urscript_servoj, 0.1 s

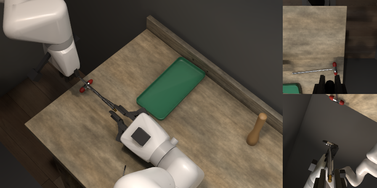R joints 3 0 2 144 95 88 9, 417 -52 1009, 0 100 3, -90 1 -44, 13. L joints 65 -22 -30 124 -11 75 -141, 396 143 1032, 0 0 -100, 0 100 0, 15. Camera 27 -536 2136, 36 37 -85, 71 -70 0
servoj([0.0497, 0.0067, 0.0427, 2.5195, 1.6577, 1.5409, 0.1604]) # right
rq_move(218) # right
servoj([1.1298, -0.3766, -0.5282, 2.1709, -0.1947, 1.3078, -2.4559]) # left
rq_move(213) # left

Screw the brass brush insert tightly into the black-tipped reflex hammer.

servoj([0.0491, -0.0004, 0.0421, 2.5250, 1.6598, 1.5350, -0.3154]) # right
rq_move(255) # left
